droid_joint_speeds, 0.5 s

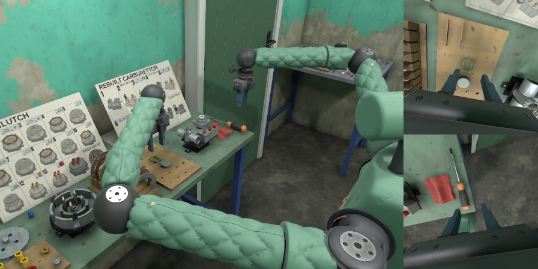R joints 127 58 -118 106 109 -89 -136, 732 -368 972, 0 0 -100, -2 -100 0, 46. L joints 98 31 -86 90 -84 97 -121, 842 80 920, 0 -1 -100, -1 -100 1, 49. Torso joints 449. Base. Camera 49 835 1626, 52 -68 -52, -79 -61 2

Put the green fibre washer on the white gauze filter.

[0.00, 0.00, 0.00, 0.00, 0.00, 0.00, 0.00, 0.58, -0.04, 0.03, -0.02, 0.02, -0.04, -0.04, -0.01, 0.55, 0.000, 0.000, 0.000, 0.000]
